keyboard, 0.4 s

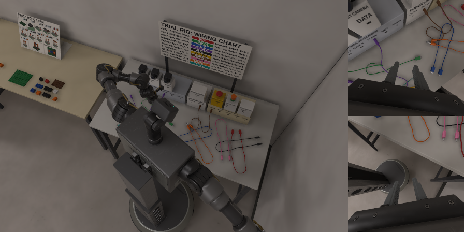R 194 1755 433, -17 87 46, 94 0 35, 34. L -114 1664 1003, 35 93 14, 37 0 -93, 36. Base. Camera 1874, -1 88 48, 100 1 0

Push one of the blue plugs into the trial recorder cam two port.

R> d1 w1 q1 L> a1 B 0 0 10.7
